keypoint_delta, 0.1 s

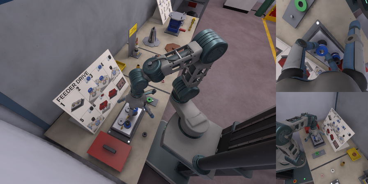R 29 646 329, 0 100 0, -42 0 -91, 33, tips 0 -26 156, 109 0 150, 0 26 157, -105 0 153. Base. Camera 1529, 6 82 57, 100 -7 0

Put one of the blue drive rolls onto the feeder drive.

R501502500494499487506499514t500518491i500500500m500471484r500500500 B500500500
